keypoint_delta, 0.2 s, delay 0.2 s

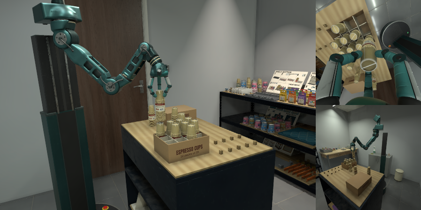R 1 199 1152, -1 100 1, -87 -1 49, 37, tips 0 -26 152, 24 14 152, -24 14 152. Base. Camera 534, -1 22 98, 100 5 0

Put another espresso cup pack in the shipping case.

R521548452487499502517500496t500512495i485492494m517491492 B500500500
